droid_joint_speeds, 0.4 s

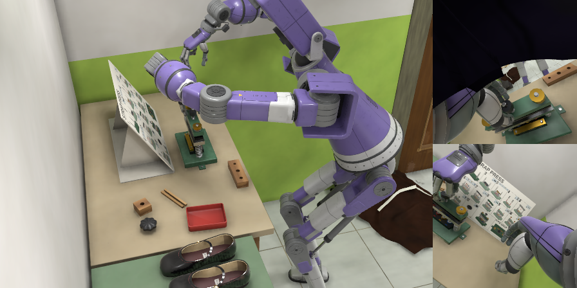R joints 147 82 -101 118 89 -66 19, 482 -300 222, 0 0 -100, 94 34 0, 43, tips 15 18 124, 24 76 125, 6 76 126, -10 41 66. L joints 124 6 -88 60 128 -101 -99, 483 -44 170, 1 0 -100, 92 39 1, 34, tips 15 -22 124, 24 -71 125, 7 -71 125, -10 -40 66. Torso joints 366. Base. Camera 335 1490 1155, 4 -80 -59, -100 -2 -3

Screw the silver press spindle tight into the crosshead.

[0.00, 0.00, 0.00, -0.01, 0.01, 0.00, -0.01, 0.55, 0.000, 0.000, 0.000, 0.000, 0.000, 0.000, 0.000, 0.000, 0.000, 0.000, 0.000, 0.000, 0.15, 0.72, -0.19, 1.13, -0.24, 1.45, 1.99, 0.65, 0.000, 0.000, 0.000, 0.000, 0.000, 0.000, 0.000, 0.000, 0.000, 0.000, 0.000, 0.000, -0.001, 0.000, 0.000, 0.000]
